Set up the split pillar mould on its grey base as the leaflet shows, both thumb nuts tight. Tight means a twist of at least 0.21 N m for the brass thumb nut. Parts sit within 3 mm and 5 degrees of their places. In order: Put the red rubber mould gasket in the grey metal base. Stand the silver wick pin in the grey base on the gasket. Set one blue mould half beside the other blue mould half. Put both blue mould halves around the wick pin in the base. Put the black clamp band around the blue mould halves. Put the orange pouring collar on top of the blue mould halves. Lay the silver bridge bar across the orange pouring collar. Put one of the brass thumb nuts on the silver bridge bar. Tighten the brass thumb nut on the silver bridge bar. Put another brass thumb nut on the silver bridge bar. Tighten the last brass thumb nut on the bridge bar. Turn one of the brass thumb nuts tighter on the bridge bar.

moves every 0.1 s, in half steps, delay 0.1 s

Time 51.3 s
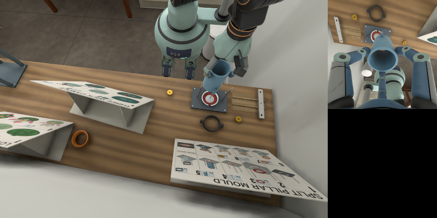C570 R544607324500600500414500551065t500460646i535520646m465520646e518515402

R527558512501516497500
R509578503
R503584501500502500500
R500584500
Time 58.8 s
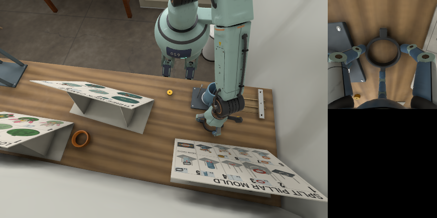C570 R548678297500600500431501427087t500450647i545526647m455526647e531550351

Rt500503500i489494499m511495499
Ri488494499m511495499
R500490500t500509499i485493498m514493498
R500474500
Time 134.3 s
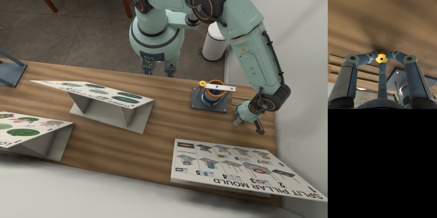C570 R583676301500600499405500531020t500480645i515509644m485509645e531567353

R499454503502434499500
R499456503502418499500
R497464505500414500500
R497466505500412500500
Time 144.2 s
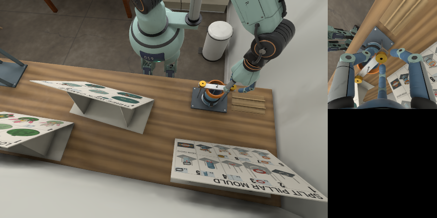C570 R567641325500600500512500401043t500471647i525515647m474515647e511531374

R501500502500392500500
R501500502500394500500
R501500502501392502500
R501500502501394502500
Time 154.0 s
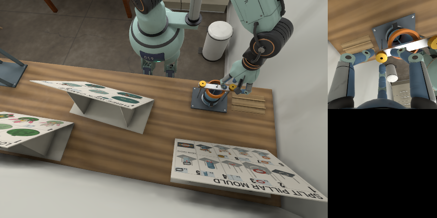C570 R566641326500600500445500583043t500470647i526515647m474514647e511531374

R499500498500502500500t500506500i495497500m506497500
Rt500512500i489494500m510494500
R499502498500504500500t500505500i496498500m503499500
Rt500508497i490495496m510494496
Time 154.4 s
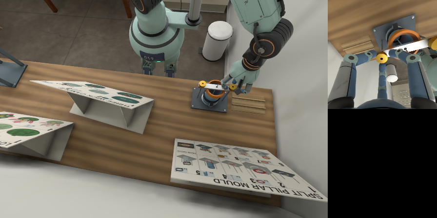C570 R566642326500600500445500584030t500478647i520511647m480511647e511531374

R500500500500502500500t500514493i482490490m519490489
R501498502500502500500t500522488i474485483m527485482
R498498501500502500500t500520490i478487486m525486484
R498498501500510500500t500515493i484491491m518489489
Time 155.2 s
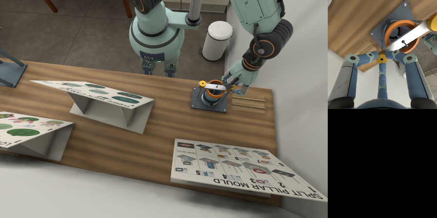C570 R566642326500600500488500599021t500481645i516507644m484510645e511531374

R503498501500608500500t500520489i476490485m524484483
R503498501500606500500t500521488i475489484m525483482
R503498501500608500500
R502498499500610500500
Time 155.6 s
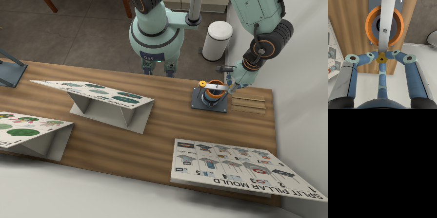C570 R566642326500600500563500577020t500481645i515507644m484509645e511531374

R502496499500608500500
R502496499500608500500
R502498499500608500500
R502498499498608501500
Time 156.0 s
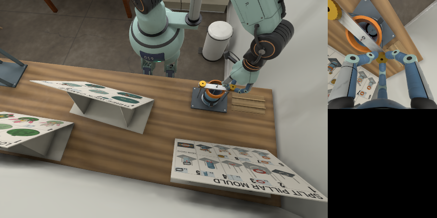C570 R566642326500600501600500506020t500481645i515507644m484509645e512532374

R501496497500606500500
R501496497500608500500
R501498497500610500500
R499496498500608500500t500521489i475490484m524483482
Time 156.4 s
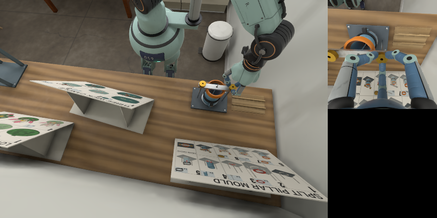C570 R567642326500600501574501432020t500481645i515507644m484509645e512532373

R499496498500608500500
R499496498498608501500
R499496498498608501500
R497496499499610498500
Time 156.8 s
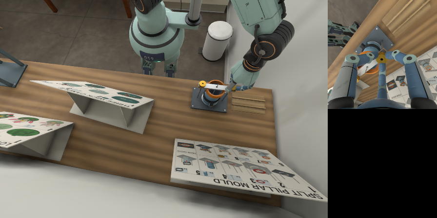C570 R567642326500600500501500400020t500481645i515507644m484509645e512532373

R497496499499608498500
R497496499500610500500
R498496501500608500500
R498496501500608500500
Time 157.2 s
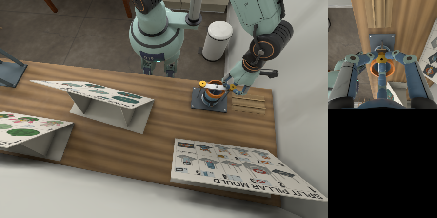C570 R566642325501600500428501430020t500481645i515507644m484509645e511531373

R498496501500608500500
R498496501500608500500i475491484m525482482
R499496503498606501500
R499496503498602501500
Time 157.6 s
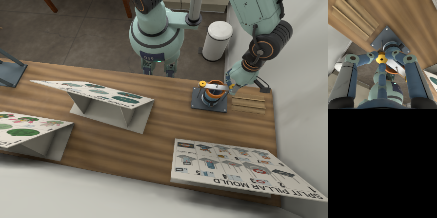C570 R566642326501600500400501504020t500481645i515508644m484509645e511531374

R499496503500564500500
hold
hold
Rt500519490i478492486m522484484
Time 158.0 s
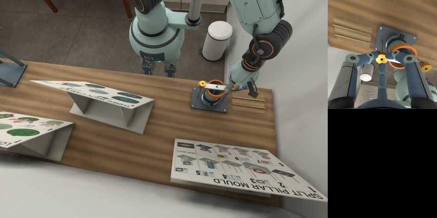C570 R566642326500600500409500541020t500481645i514508644m484509645e511531374

Rt500512495i485495493m515489492
Rt500504499i495498498m505496498
R500496500500496500500t500499500i501500500m499500500
Rt500497500i502501500m498501500
R500498500500488500500t500496499i504502499m496502499
R500500500500452500500t500492500i508505501m493505500
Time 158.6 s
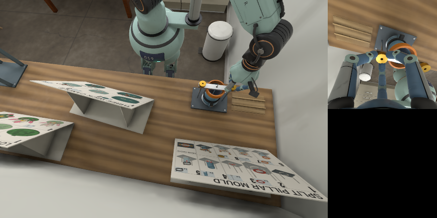C570 R566642326500600500408500539025t500478646i517509645m482510646e511531374

R500500500500414500500t500494500i508505501
R500500500500396500500t500496501i506504502
R500500500500392500500
R501500497500392500500
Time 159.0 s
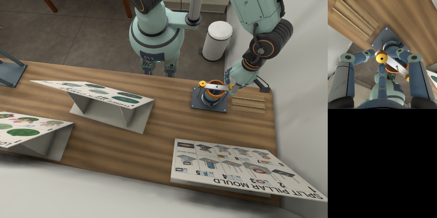C570 R566642326500600500401500486041t500471646i524513646m475514646e511531374

R501500497500392500500
R502500499500392500500
R503500501500392500500
R503500501501394502500
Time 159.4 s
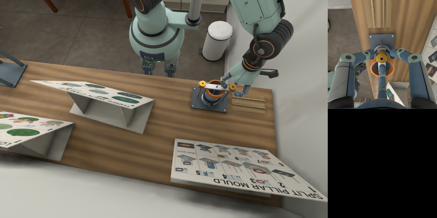C570 R566642325501600500443500418042t500471646i525514647m475515646e511531374

R500500500501390502500
R500500500502390499500
R501500502502394499500
R501500502500392500500
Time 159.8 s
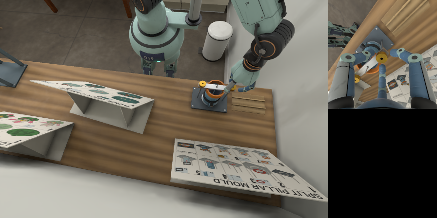C570 R566642326500600500520500402042t500471646i525514647m475515646e511531374

R501500502500390500500
R501500502500390500500
R500500500500394500500
R500500500500394500500
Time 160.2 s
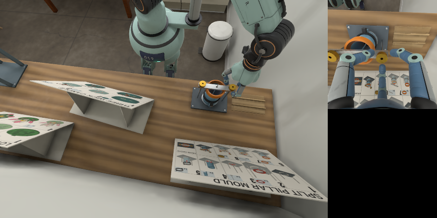C570 R567642326500600500585500447042t500471646i525514647m475515646e511531374

R501500502500394500500
R499500503501392502500
R498500501501390502500
R500500500500392500500
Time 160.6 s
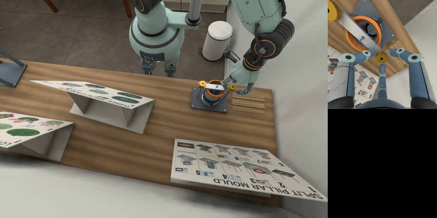C570 R566642326500600500597500525042t500471646i525514647m475515646e511531374

R498500501500392500500
R498500501500392500500
R500500500500394500500
R499500498500392500500
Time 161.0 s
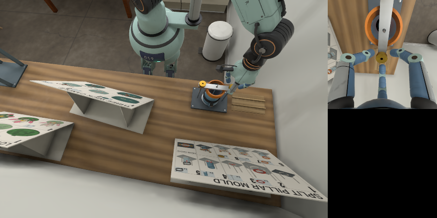C570 R566642326500600500548500588042t500471646i525514647m475515646e511531374

R497500499500392500500
R497500499500392500500
R500500500500398500500
R500500500500436500500
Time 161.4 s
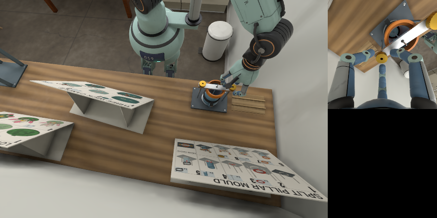C570 R566642326500600500470500595042t500471646i525514647m475515646e511531374

hold
hold
hold
Rt500512500i490494500m509495500
R500502500500502500500
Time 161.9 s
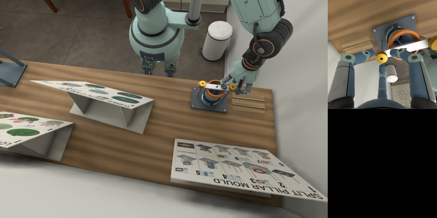C570 R566642326500600499445500583042t500471646i525514647m475515646e511531374

Rt500505500i494496500m507496500
R500500500500502500500t500505497i493496496m507496497
Rt500511494i487493492m513492492
R500500500500502500500t500515492i483490489m517490489
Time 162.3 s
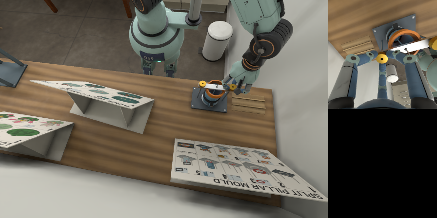C570 R566642326500600499446501584025t500479647i517509646m482511646e511531374

R500500500500504500500t500516492i482490489m518489489
R498498501500510500500t500514493i484491490m516491491
R499498503500546500500i483491490m516490491
R501498502500586500500t500515492i482490489m518490489
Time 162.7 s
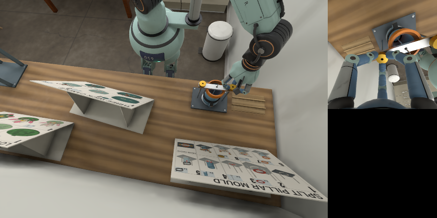C570 R566642326500600499449501586021t500481645i515508645m483509645e511531374

R501498502500604500500t500518491i479488487m521488487
R501498502500610500500t500520490i477487485m523487485
R501498502500608500500t500521489i476486483m524486484
R501498502500606500500
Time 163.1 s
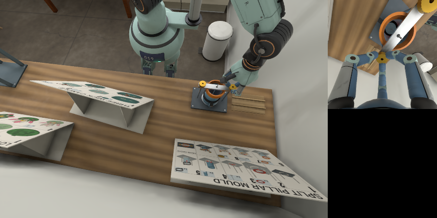C570 R566642326500600500519501598021t500481645i515508645m484509645e511531374

R501498502500608500500
R501498502500608500500
R503498501500608500500
R503498501500606500500
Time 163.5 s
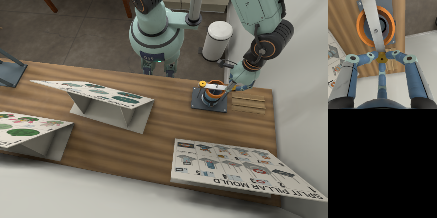C570 R566642326499600500584501554021t500481645i515508645m484509645e512532374

R503498501499608498500
R502498499499608498500
R502496499500610500500
R502496499500608500500
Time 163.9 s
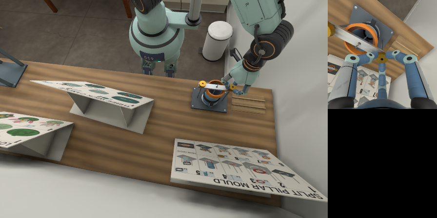C570 R566642326500600500597500477021t500481645i515508645m484509645e512532373

R502498499500608500500
R502498499499610498500
R502496499497608499500
R500496500498606501500
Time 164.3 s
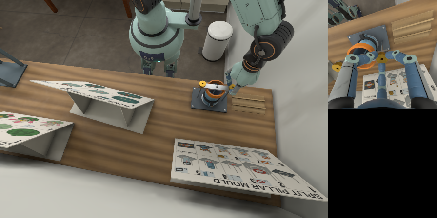C570 R566642326500600501550501413021t500481645i515508645m484509645e512532373

R500496500500606500500
R499496498499608498500
R499496498499608498500i477485484m525487484
R499496498500608500500
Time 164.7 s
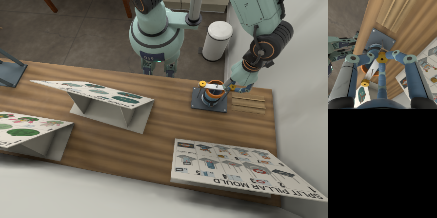C570 R566642326500600500471501404021t500481645i515508645m484509645e511532373

R500496500500608500500
R500496500498608501500
R500496500498610501500
R500496500500610500500
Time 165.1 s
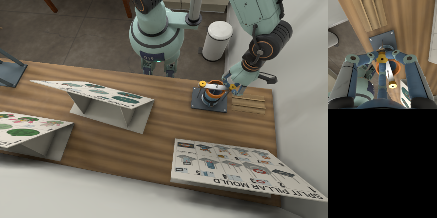C570 R566642326501600500411501454021t500481645i516508645m484509645e511531374

R498496501500608500500
R498496501500600500500
R498496501500562500500
R497496499500524500500i475485483
